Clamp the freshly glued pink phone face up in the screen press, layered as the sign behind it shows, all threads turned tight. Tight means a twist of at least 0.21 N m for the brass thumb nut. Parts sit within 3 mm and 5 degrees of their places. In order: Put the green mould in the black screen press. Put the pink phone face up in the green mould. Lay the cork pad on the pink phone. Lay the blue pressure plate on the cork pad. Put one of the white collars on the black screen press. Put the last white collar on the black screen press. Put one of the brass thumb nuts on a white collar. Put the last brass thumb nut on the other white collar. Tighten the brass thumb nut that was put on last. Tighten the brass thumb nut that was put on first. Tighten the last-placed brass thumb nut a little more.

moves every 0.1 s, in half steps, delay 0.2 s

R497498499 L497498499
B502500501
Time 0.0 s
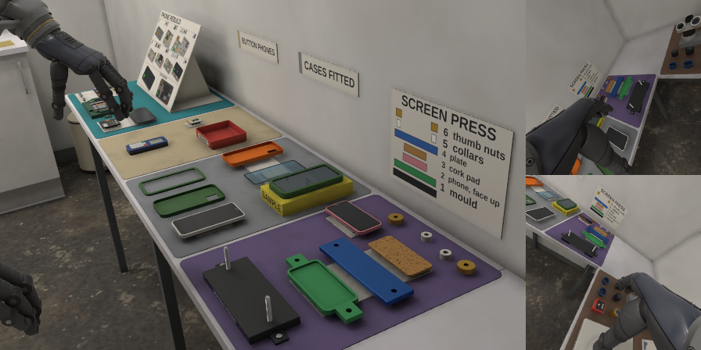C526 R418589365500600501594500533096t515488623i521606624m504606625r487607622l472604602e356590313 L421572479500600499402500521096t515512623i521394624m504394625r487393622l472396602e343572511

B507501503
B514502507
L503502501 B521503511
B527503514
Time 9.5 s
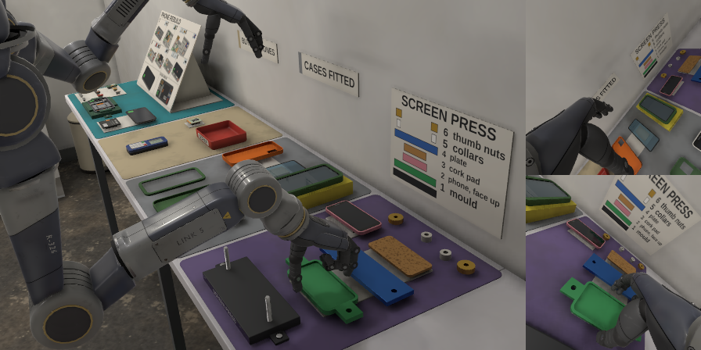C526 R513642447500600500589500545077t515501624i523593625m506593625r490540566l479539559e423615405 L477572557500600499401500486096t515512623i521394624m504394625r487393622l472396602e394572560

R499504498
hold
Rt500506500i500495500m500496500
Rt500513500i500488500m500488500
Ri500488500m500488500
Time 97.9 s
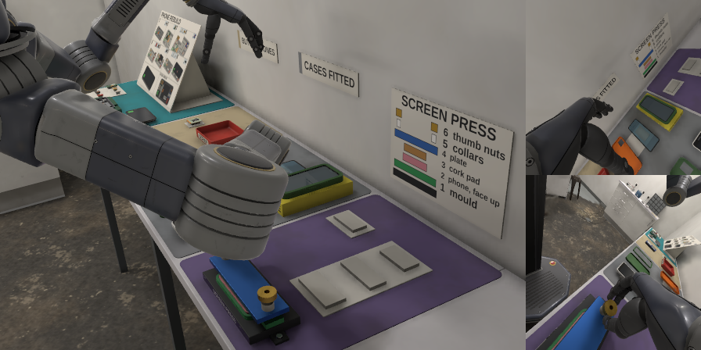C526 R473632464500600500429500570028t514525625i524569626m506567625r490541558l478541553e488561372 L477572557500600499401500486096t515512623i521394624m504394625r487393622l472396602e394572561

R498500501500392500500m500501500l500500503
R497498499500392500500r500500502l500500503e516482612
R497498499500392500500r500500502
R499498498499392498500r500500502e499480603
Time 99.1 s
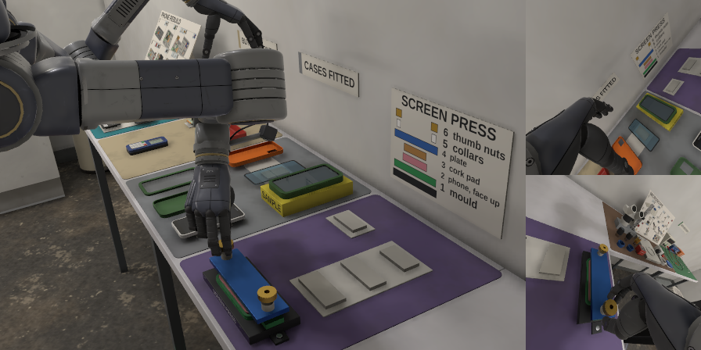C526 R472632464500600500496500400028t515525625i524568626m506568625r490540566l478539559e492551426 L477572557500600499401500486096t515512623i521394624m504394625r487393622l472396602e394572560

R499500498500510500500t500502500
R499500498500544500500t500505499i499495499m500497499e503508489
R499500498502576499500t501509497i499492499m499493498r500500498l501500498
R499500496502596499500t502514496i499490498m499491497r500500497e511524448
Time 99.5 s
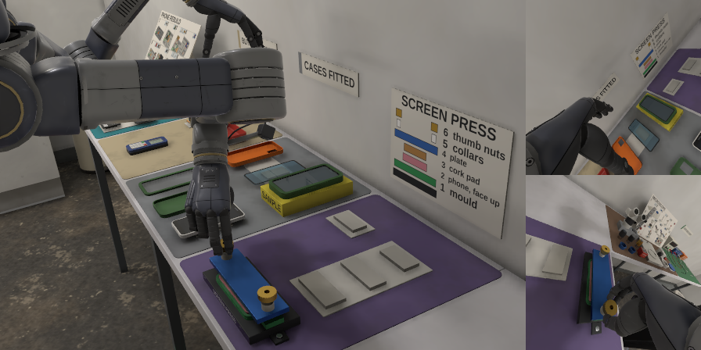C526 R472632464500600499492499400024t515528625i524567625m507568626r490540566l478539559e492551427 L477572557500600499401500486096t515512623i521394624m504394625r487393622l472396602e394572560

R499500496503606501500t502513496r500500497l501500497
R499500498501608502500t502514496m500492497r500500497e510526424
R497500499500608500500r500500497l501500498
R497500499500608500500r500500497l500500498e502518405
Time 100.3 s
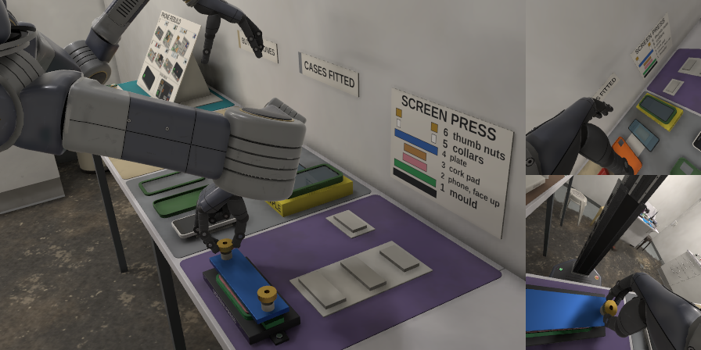C526 R472632464500600500400500509020t515529624i525564626m506565625r490540559l479540554e494560395 L477572557500600499401500486096t515512623i521394624m504394625r487393622l472396602e394572560

R499500498500606500500e469498409
R499500498502598499500m500494498r499501499l500501498
R500498500502580499500t501510498i499495499m500496499r500501499l500501499e485476452
R498498501500544500500t500502500i500499500m500499500r501500500l500500501
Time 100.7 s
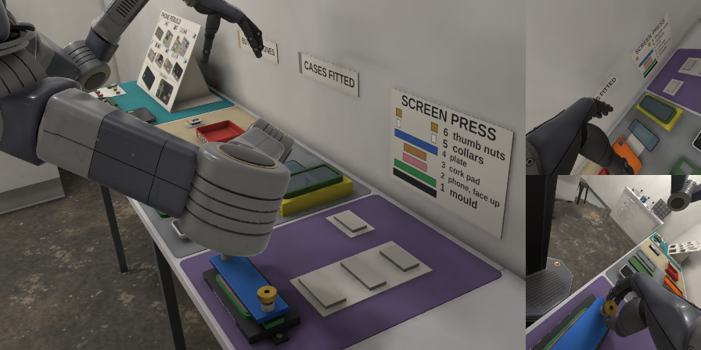C526 R473632464500600499438500578020t515529624i525564626m506565625r490541558l479541552e488561373 L477572557501600499401500486096t515512623i521394624m504394625r487393622l472396602e394572560

R498500501500502500500t500499500i500501500m500501500r500499501l500499501
R500500500500458500500t501498500i500502500m500502500
R497500499500424500500t500497500i500504500m500503500
R497500499500404500500t500495500i500506500m500505500r500500501l501500501e526512571
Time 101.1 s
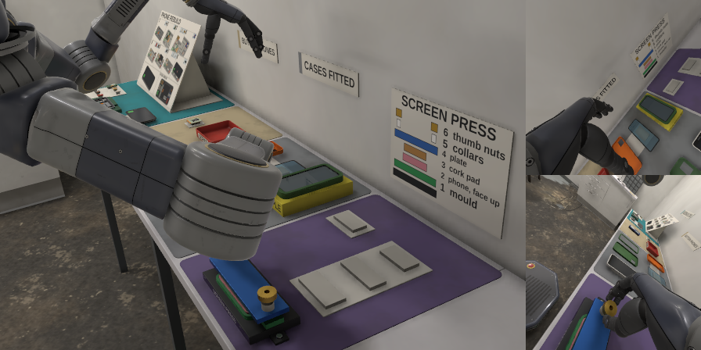C526 R473632464500600500455500589024t515527625i525565626m506566626r491540558l478541552e486558367 L477572557500600499401500486096t515512623i521394624m504394625r487393622l472396602e394572560

R498500501500394500500i499505500m500503500r500500502l501499504
R498498501500392500500t500498500r500501504e530494608
R496498501500392500500i499500499r500500504l500500503
R497498499500392500500r500500504l500500503e516480612
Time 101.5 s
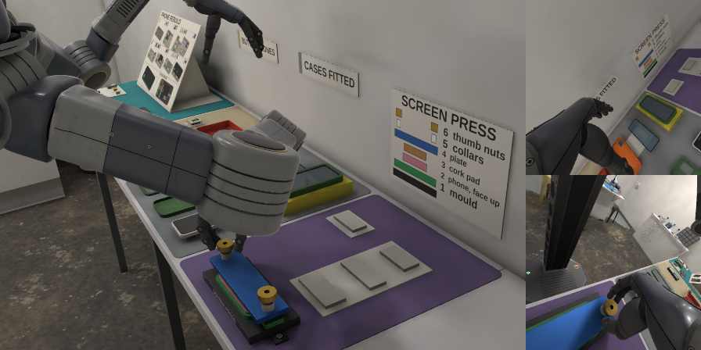C526 R473632464500600500406500535033t515522625i525571626m506570626r490540560l479540555e491561382 L478572557500600499401500486096t515512623i521394624m504394625r487393622l472396602e394572560

R497500499499392498500t500501500r500499503l500500502
R499500498499392498500r500500502l500500502e498480601
R499500498500392500500m500501500r500500502
R499498498500394500500e490476581
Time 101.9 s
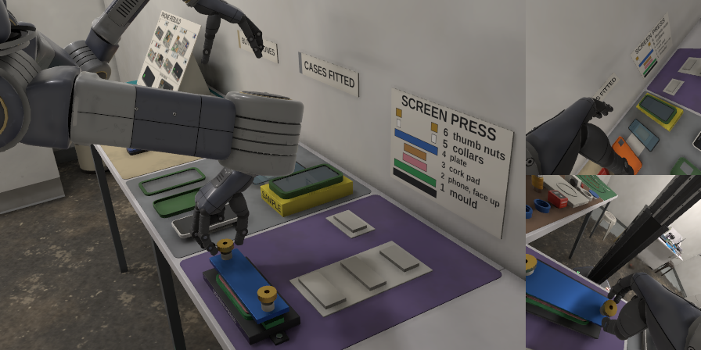C526 R472632464500600500411500455033t515523625i524571625m506570626r490540564l478540558e495558405 L477572557500600499401500486096t515512623i521394624m504394625r487393622l472396602e394572560

R497498499500396500500l501499501
R497500499500404500500e488474556
R499500496499422498500t500506500i500495500m500494500
R499500496500458500500
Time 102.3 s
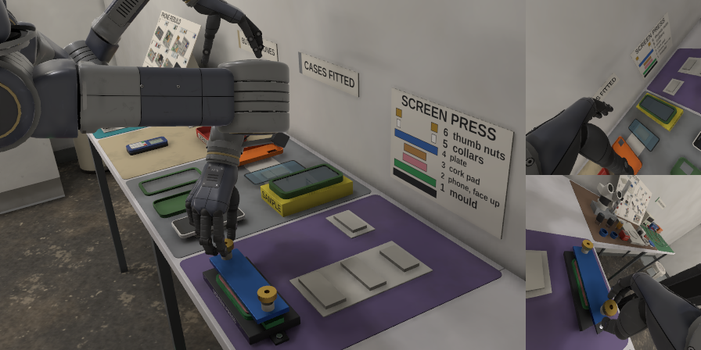C526 R472632464499600500471500404033t515523625i524571625m506571626r490540566l479539560e493553422 L477572557500600499401500486096t515512623i521394624m504394625r487393622l472396602e394572560

R499500498500488500500t500506500i500495500m500494500
Rt500501500i500495500m500495500
Rt500505499i499498500m500497499l500500499
Rt501511497i499496499m500496498r500500497l500500498
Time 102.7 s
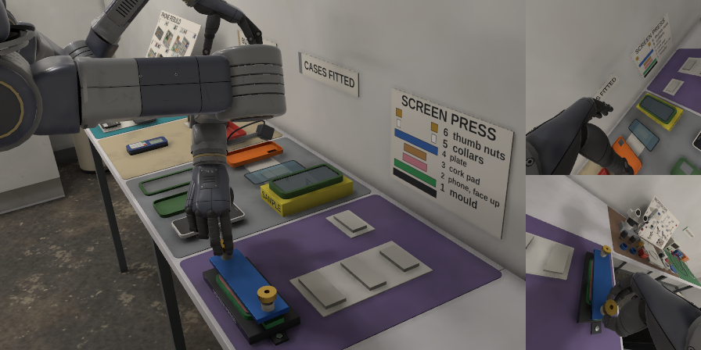C526 R472632464500600500499500400024t515528625i524566626m506566626r490540566l479539560e492550427 L477572557501600499401500486096t515512623i521394624m504394625r487393622l472396602e394572560

Rt501516495i499494498m500494497l500500497
Rm500493497r500500497l501500497
Rt501515496i499492498m500491497r500500497
R499498496500526500500r500500497l501501497
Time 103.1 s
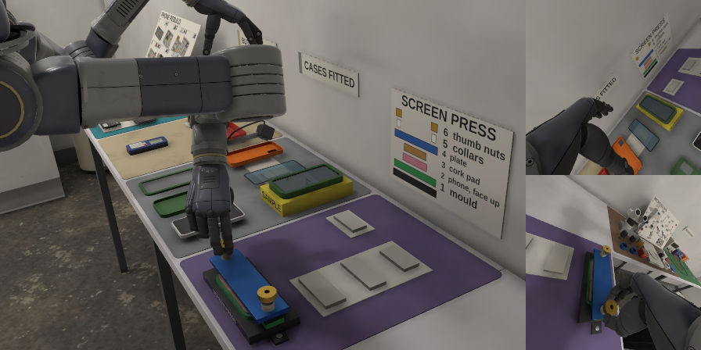C526 R472632464500600500498500400021t515529624i524566626m506566626r491540563l479539557e491550427 L477572557500600499401500486096t515512623i521394624m504394625r487393622l472396602e394572560

R499498496500562500500r500500497e506518473
R499500496502588499500e510518459
R499500496502602499500i499493498r499500497l500500498
R499498498501606502500e511524427
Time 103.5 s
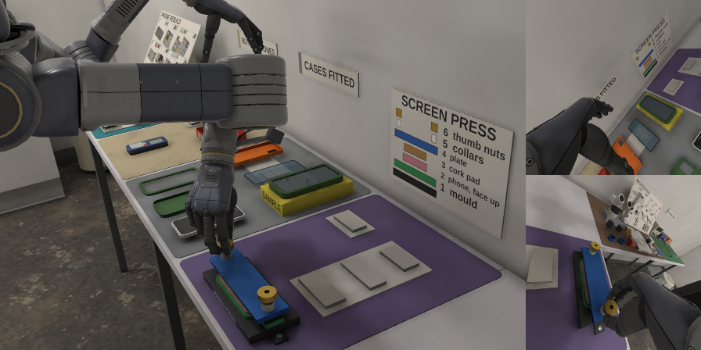C526 R472632464500600499468500405021t515529624i524565625m507565626r491540560l480540554e492552425 L477572557500600499401500486096t515512623i521394624m504394625r487393622l472396602e394572560

R497500499501608502500
R497500497500608500500t502516496m499492497r500501499l500501499e504524411
R497498497502606499500
R497498499502606499500e490518394
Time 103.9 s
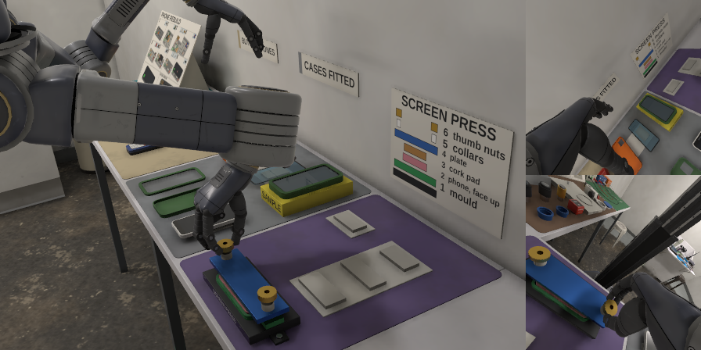C526 R473632464500600500409500459021t515529625i524565625m507565626r490540558l479540552e494557410 L477572557500600499401500486096t515512623i521394624m504394625r487393622l472396602e394572560

R497500499500608500500r500501499l500501499
R497500499500608500500e474510397
R497498499500608500500
R498498501500602500500t502516495m500493497r500502499e473490420
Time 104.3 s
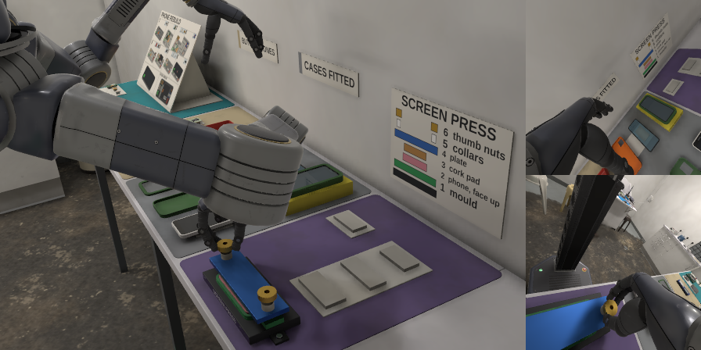C526 R473632464500600500408500540021t515528625i524565625m506564625r490541557l478541551e492562386 L477572557500600499401500486096t515512623i521394624m504394625r487393622l472396602e394572560

R498500501502592499500t502514496i499494498r500501500
R498498501502562499500t501507498i499497499m500497499e492476467
Rt500499500i500501500m500501500r500499500
R498500501500482500500t500498500i500502500m500502500r500499500
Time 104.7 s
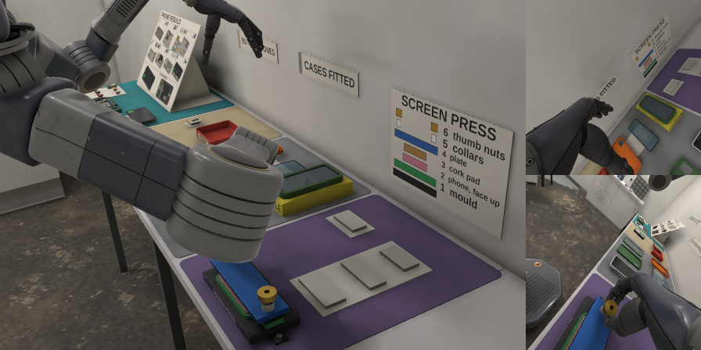C526 R472632464500600500457500590021t515528625i524564625m506564625r490542556l478542551e486559368 L477572557500600499401500486096t515512623i521394624m504394625r487393622l472396602e394572560

R500498500500444500500t500498500i500503500m500503500
R498498501500416500500t500497500i500504500m500504500
R498500501500400500500t500496500i500505500m500504500r500499502l500499501e528512583
R498500501500392500500i500503500r500499506l500498505
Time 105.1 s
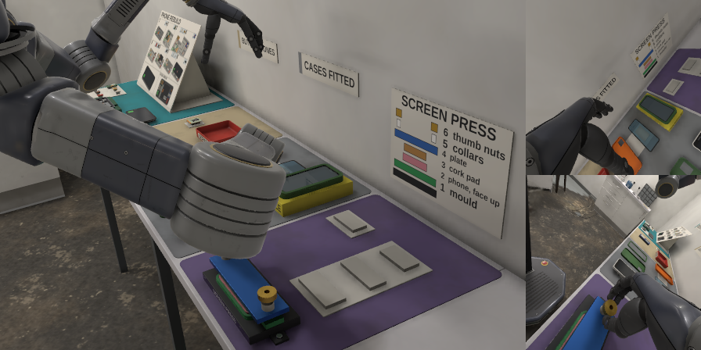C526 R473632464501600500437500578027t515526625i524568625m506567626r490541556l478542551e487560370 L477572557500600499401500486096t515512623i521394624m504394625r487393622l472396602e394572560

R498498501500390500500t500499500i500501500r500500505l500499504e528492611
R497498499498392501500r500500503
R497498499500392500500r500500502l500500502e512482612
R497500499500392500500
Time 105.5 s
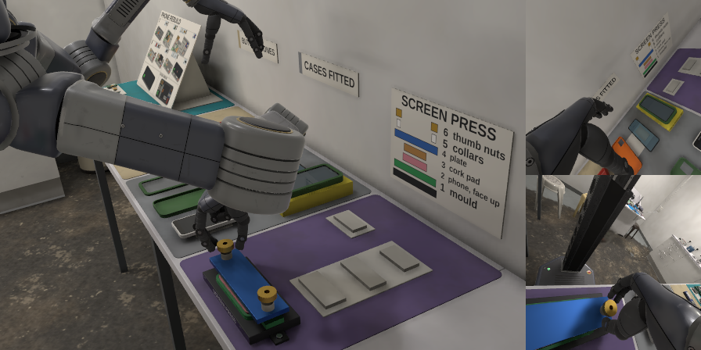C526 R473632464500600500400500507033t515522625i524571625m506571626r491540561l478540555e493561390 L478572557500600499401500486096t515512623i521394624m504394625r487393622l472396602e394572560

R499500498499392498500r500500502e497474597
R499498498499392498500r499500503l501499503
R499498498500392500500e488474577
R499500496500398500500r500500502
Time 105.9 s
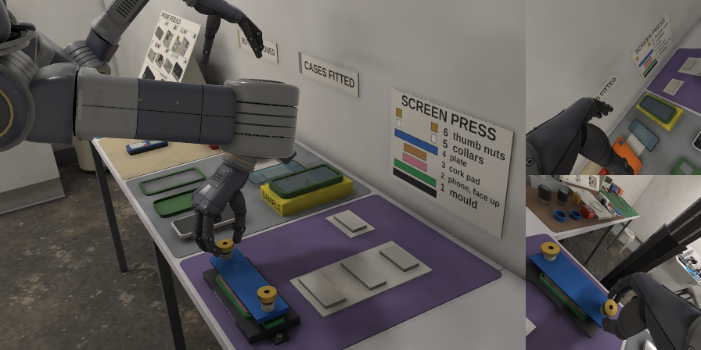C526 R473632464500600500427500431033t515523625i524571625m506571626r491540564l478540557e494556412 L477572557500600499401500486096t515512623i521394624m504394625r487393622l472396602e394572560

R499500496500408500500t500502500m500499500e490474547
R497500499500436500500t500506500i500491500m500494500
R497498499500472500500t500506500i500490500
R499500496500492500500t500506500i500495500m500494500
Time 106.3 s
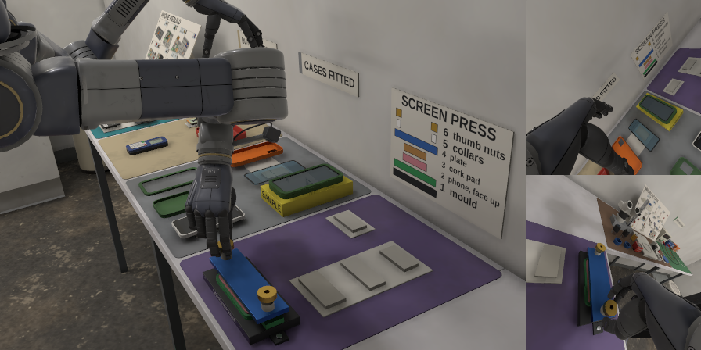C526 R472632464500600500492500400031t515524625i524571625m506570626r490540566l479539559e492551426 L477572557500600499401500486096t515512623i521394624m504394625r487393622l472396602e394572560

R499500498t500502499i499498499m500498499
R500500500500524500500t501507498i499496499m500497499r500500499l500500499
R500500500500560500500t501511497i499494498m500496498r500500497l501500497
R497500499502586499500t502510498m500495498e509522462
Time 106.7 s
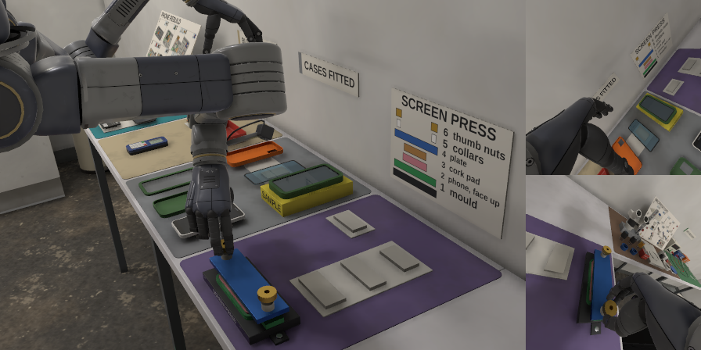C526 R472632464500600500497500400023t515528625i524566626m506566626r490540566l479539559e492549427 L477572557500600499401500486096t515512623i521394624m504394625r487393622l472396602e394572561

R499500496502600499500t502508498i499493498r500500497l501501497
R499500496500606500500r500500497l501500497e511526434
R499498496500608500500r500500497l500500498
R499498498500608500500t502509498r500500497l500500498e505520410
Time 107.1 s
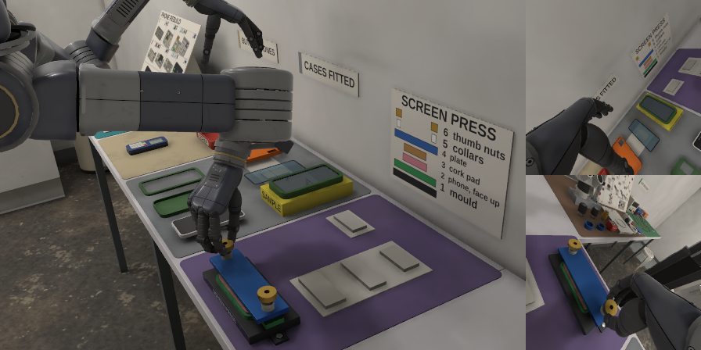C526 R473632464500600500435500424021t514529624i525566625m506565625r490540562l479539556e493554419 L477572557500600499401500486096t515512623i521394624m504394625r487393622l472396602e394572560

R497500499502608499500
R497500499502608499500r500501497l500501498e491520398
R497498499500608500500
R497498499500608500500e476510396
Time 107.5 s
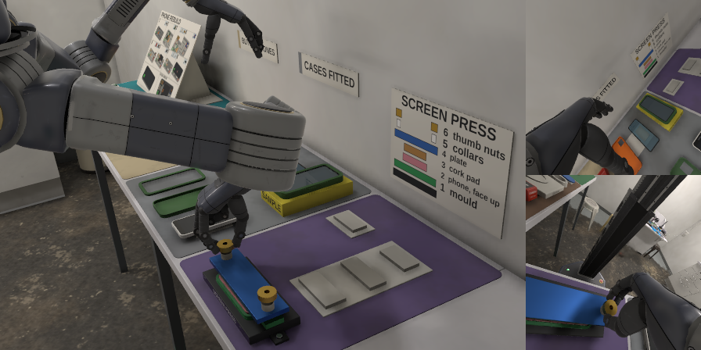C526 R473632464500600500400500496021t515529624i525565625m506565625r491540559l479539553e494559399 L477572557500600499401500486096t515512623i521394624m504394625r487393622l472396602e394572560

R497500499502608499500r499501499l500501499
R497498499502602499500e472490417
R499498498500592500500m500497499
R498498501501564502500t501504499i499497499m500499499e492476467
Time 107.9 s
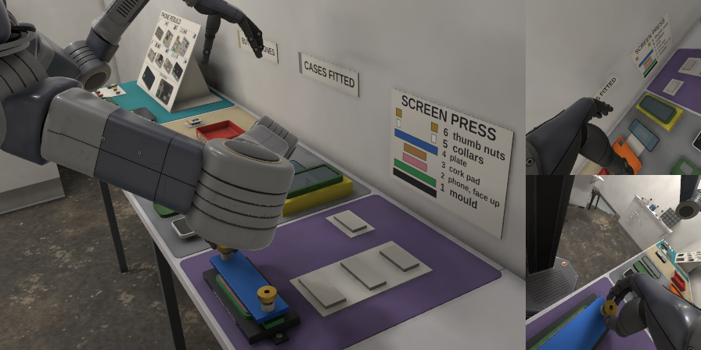C526 R473632464501600500430501571021t514529624i525565625m506564625r490541557l479541552e489562376 L477572557500600499401500486096t515512623i521394624m504394625r487393622l472396602e394572560

R498498501503530501500t501500500i500501500m500500499r501500500l500499500
R500500500500486500500t501499500i500502500m500501500
R498500501499442498500t501498500i500503500m500503500
R498500501500414500500t500496500i500504500m500504500
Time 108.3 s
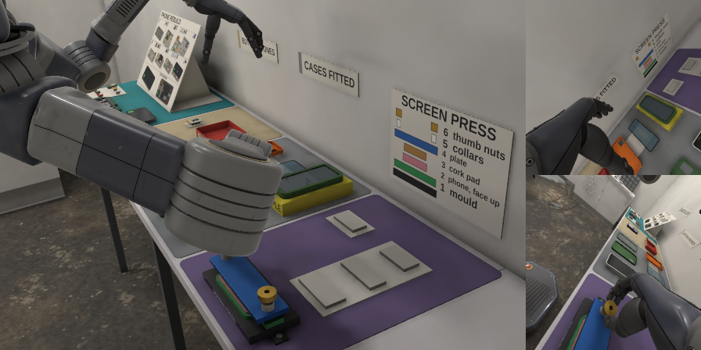C526 R473632464500600500460500592023t514527624i525566625m506565625r490541557l478540551e486557367 L477572557500600499401500486096t515512623i521394624m504394625r487393622l472396602e394572560

R497500499500400500500t500496500m500505500r499499502l501500502e528512581
R497498499500392500500r500497503l501499505
R498498501500392500500i499501500r499499506e527490607
R498500501500392500500r500500504
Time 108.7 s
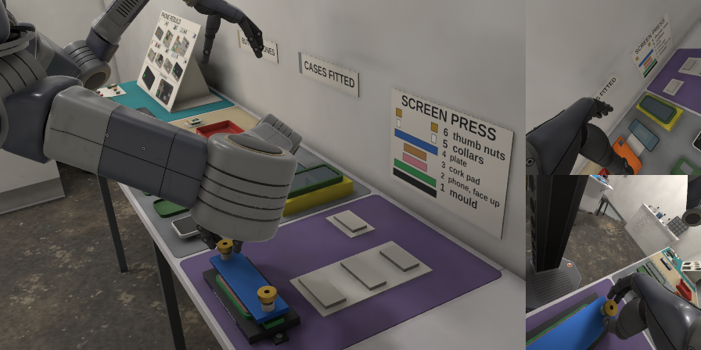C526 R473632464500600500412500547032t514524624i525570625m506570625r490541558l479540553e490561378 L478572557500600499401500486096t515512623i521394624m504394625r487393622l472396602e394572560

R497500499500392500500r500500503l500500502e512482612
R497498499500392500500r500500502l500500502
R499498498499392498500r500500502e496478600
R499500498499392498500l500500502
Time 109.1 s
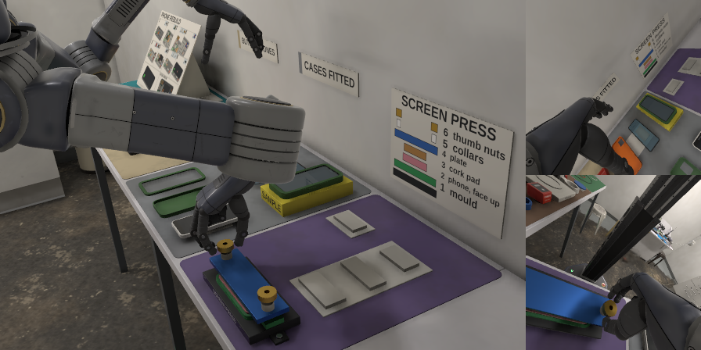C526 R472632464499600500406500466033t514523624i524571625m506571625r490539563l479539557e495558402 L477572557500600499401500486096t515512623i521394624m504394625r487393622l472396602e394572561

R499500498500394500500r500500502e488474577
R499500498500400500500r500501501
R499498498499408498500t501501500i500499500
R497500497500434500500t501505500i500495500m500492500e492482530
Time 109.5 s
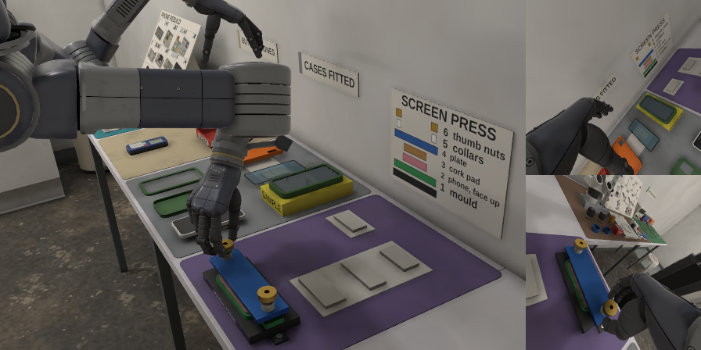C526 R473632464500600500460500408033t514523624i524571625m506571625r490540566l479539559e493553421 L477572557500600499401500486096t515512623i521394624m504394625r487393622l472396602e394572560

R497500497500470500500m500490500
Rt500505500i500495500m500496500
Rt500504500i500495500m500501500
Rt500503499i500499499m500497499
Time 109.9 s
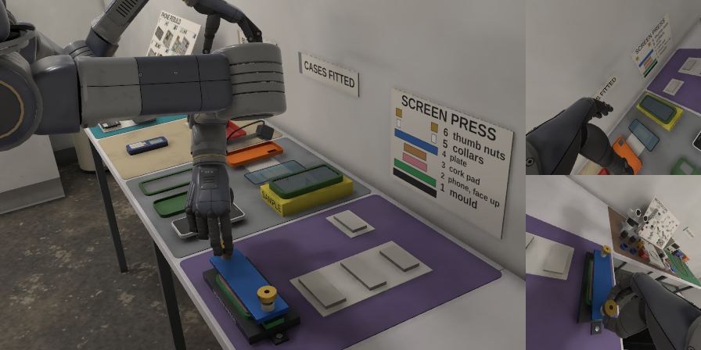C526 R472632464500600500499500400024t515527625i524567625m506566626r490540566l479539559e492550427 L477572557501600499401500486096t515512623i521394624m504394625r487393622l472396602e394572560

Rt501507498i499497499m500494498r500500498l500500498
Rt501509498i499496499m500492498r500500497l501500497
R499500498500524500500i499495499m500493498
R499500498500560500500t501509498r500500497l501501497
R499500498502586499500r500500497e509522462
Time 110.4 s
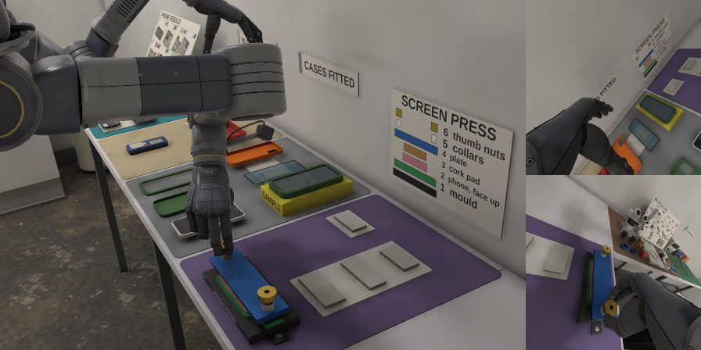C526 R472632464500600500499500400022t515529624i524566625m506566625r490540564l479539558e491550427 L477572557500600499401500486096t515512623i521394624m504394625r487393622l472396602e394572560

R499500498502600499500t501511497i499494498m499492497l500500498
R499500498501606502500t501509498i499495499m499493498r499500497l500500498e511524434
R499500498501608502500t501510497m500492497l500500498
R497500499502608499500t501512496i499494498m500492497r500501497l500501498e505520410
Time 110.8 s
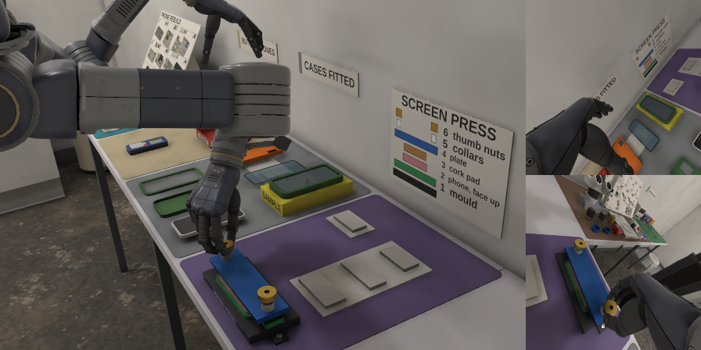C526 R472632464501600500443500418021t515529624i524565625m506566626r491540560l479540555e493554419 L477572557501600499401500486096t515512623i521394624m504394625r487393622l472396602e394572560

R497500499502608499500t500508498i499495499m500493498r500501498l500501498
R499498498500608500500m500494498e491520398
R499498498500606500500t500509498i500496499r500501499l500501499
R499500498500606500500e476508396
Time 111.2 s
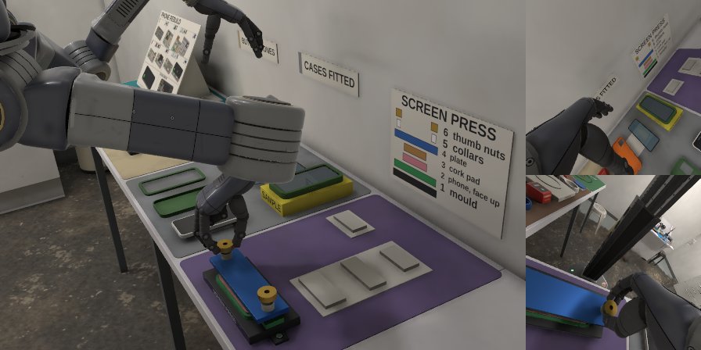C526 R472632464500600500401500487021t516528624i524565625m506565625r490541557l479541552e494559399 L477572557500600499401500486096t515512623i521394624m504394625r487393622l472396602e394572560

R499500498500608500500
R499498498500602500500t500510497r499501499e472492419
R499500498502592499500t501512497i499496499m499493498
R498498501502566499500t501506499i499498500m500496499e492474467
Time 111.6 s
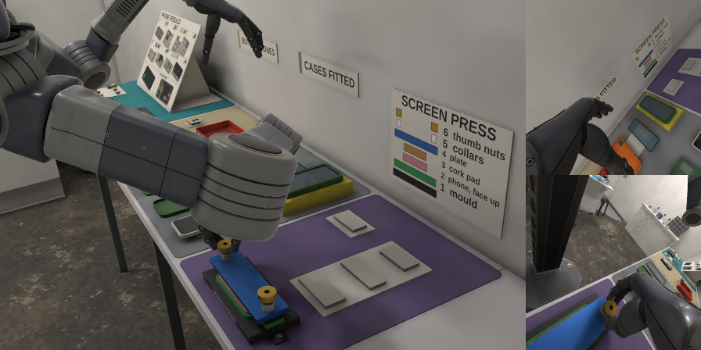C526 R473632464500600499423500564022t515528624i524565625m507565625r490542556l478542551e489561376 L477572557501600499401500486096t515512623i521394624m504394625r487393622l472396602e394572560

R498498501500530500500t500499500i500499500m501500500r501499500
R500500500500490500500t500498500i500501500m500501500
R500500500500450500500t500498500i500503500m500503500
R497500499500420500500t500497500i500504500m500504500
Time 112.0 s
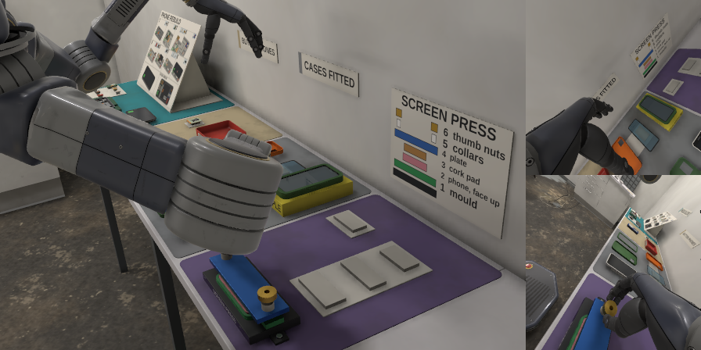C526 R472632464500600500462500593023t515527624i524565626m507565626r490542556l478542551e487557367 L477572557500600499401500486096t515512623i521394624m504394625r487393622l472396602e394572561

R496500499500402500500t500497500i500504500m500504500e526514578
R498498501500394500500r500500503l500499502
R498498501500392500500r500499503l500499503e528496609
R496500499500392500500r499499507l501497504e523484614
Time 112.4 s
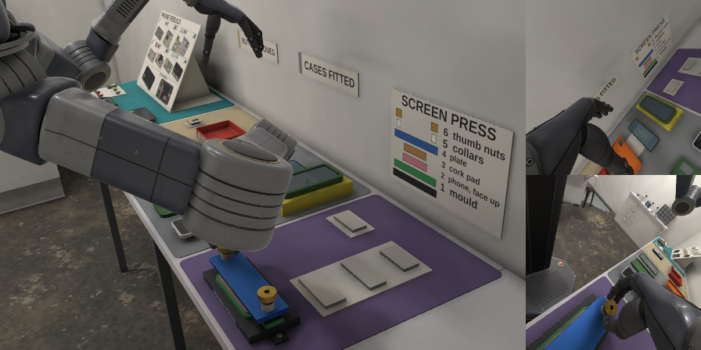C526 R473632464500600500420500560030t515524624i524569626m507570626r491541556l478542551e490561377 L478572557500600499401500486096t515512623i521394624m504394625r487393622l472396602e394572560

R497498499499390498500l501499505
R497498499499392498500r500500503e504482608
R499500498500392500500r500500502l500500503
R499500498500392500500r500500502e491478593
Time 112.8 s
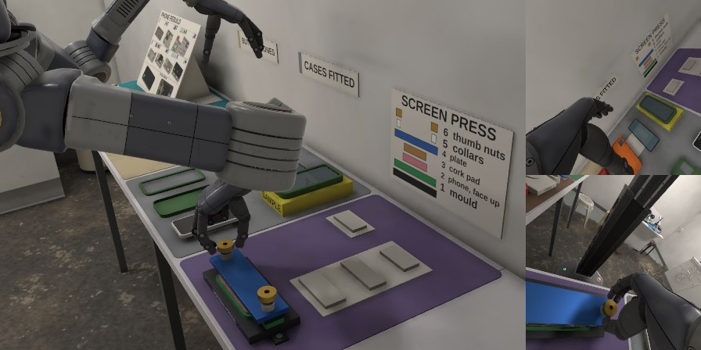C526 R472632464500600500402500481032t515523624i524571626m507571626r490540563l479539556e495558401 L477572557500600499401500486096t515512623i521394624m504394625r487393622l472396602e394572560

R497500499500392500500r500500502
R499500498499396498500l500500501e488474562
R499500496499406498500r500500501
R499498498500428500500t500505500i499494500m500494500e492478534
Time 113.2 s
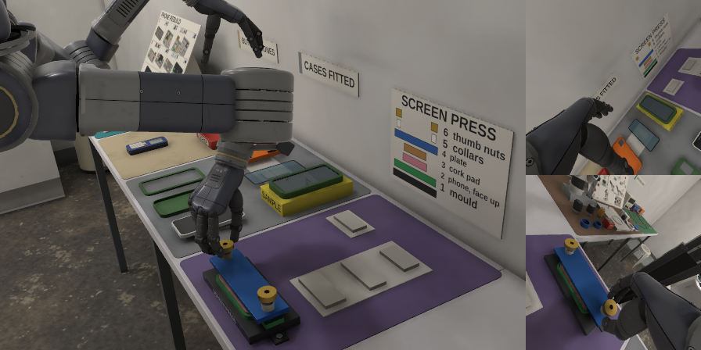C526 R472632464500600500448500414032t515523624i524571626m507571626r490540565l479539559e493554420 L477572557500600499401500486096t515512623i521394624m504394625r487393622l472396602e394572560

R497500499500464500500
R499500498500490500500t500505500i500494500m500494500
Rt500504500i500499499m500499499
R499500498500516500500t500502500i500497499m500497499
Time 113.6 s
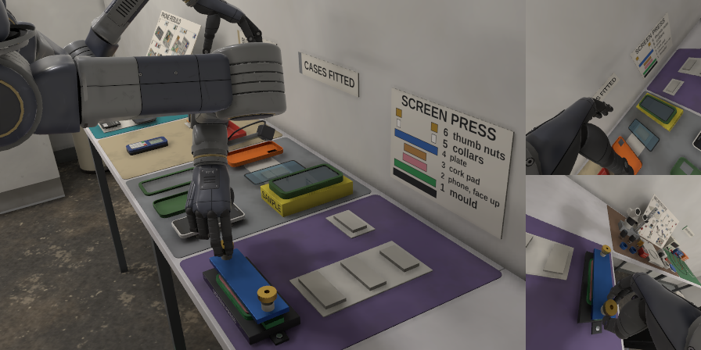C526 R472632464500600500499500400025t515527624i524567626m507567626r490540566l478539559e491549428 L477572557501600499401500486096t515512623i521394624m504394625r487393622l472396602e394572560

R499500498500552500500t501507498i499495499m500495498r500500498l501500499
R499500498500582500500t502512496i499492498m499492497r500500497l501500497e509522462
R499500496502598499500t502513496i499491498m499491497r500500497
R499498496502606499500t502513496r500500497l501500497e513522433
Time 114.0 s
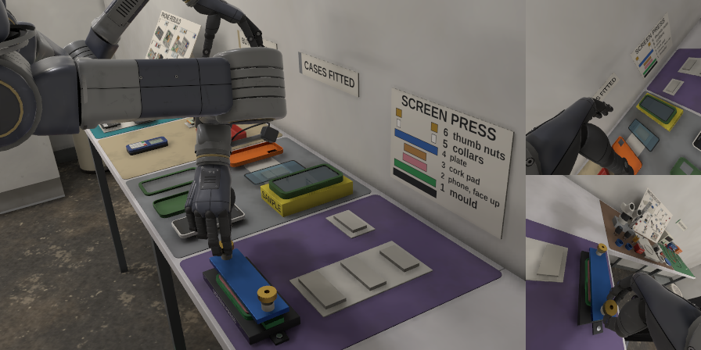C526 R472632464500600500482500402023t515528624i524566626m507566626r490540566l479539559e492551426 L477572557501600499401500486096t515512623i521394624m504394625r487393622l472396602e394572560

R499498498500608500500r500500497
R499498498500608500500t502514497r500500497l500500498e506520412
R499498498502608499500r500500497l500500498
R499500498502608499500e493520397
